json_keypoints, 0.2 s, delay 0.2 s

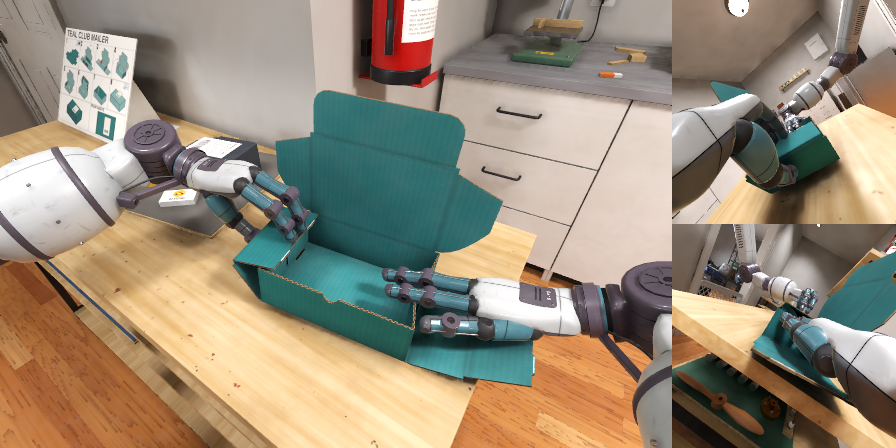R 637 -205 -22, -9 49 -87, -6 87 49, 36, tips 72 128 92, 38 179 117, 6 189 126. L 624 81 86, 5 -65 -76, -4 76 -65, 53, tips 22 -21 152, 30 -93 154, 6 -97 155. Base. Camera 298 -212 441, 68 39 -62, 47 -88 -3
{"right": {"points": [648.2, -263.3, 82.2, 638.7, -229.1, -35.8, 635.6, -180.7, -8.3], "thumb": [72.3, 128.2, 91.6], "index": [38.0, 179.4, 117.3], "middle": [6.3, 189.4, 126.2]}, "left": {"points": [618.0, 159.3, 177.2, 622.2, 108.8, 62.4, 625.0, 53.4, 110.3], "thumb": [21.7, -21.4, 152.3], "index": [29.7, -93.3, 154.3], "middle": [5.8, -96.8, 155.0]}, "base": [0.0, 0.0, 0.000]}

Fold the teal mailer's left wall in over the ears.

{"right": {"points": [647.3, -259.7, 73.0, 636.9, -223.8, -42.8, 634.6, -187.9, -24.5], "thumb": [71.9, 128.4, 91.7], "index": [41.0, 172.6, 124.0], "middle": [2.8, 185.3, 130.6]}, "left": {"points": [621.5, 133.0, 182.5, 624.1, 99.5, 63.9, 626.9, 50.1, 91.5], "thumb": [23.5, -45.0, 148.2], "index": [29.7, -80.5, 151.8], "middle": [5.8, -89.5, 153.0]}}
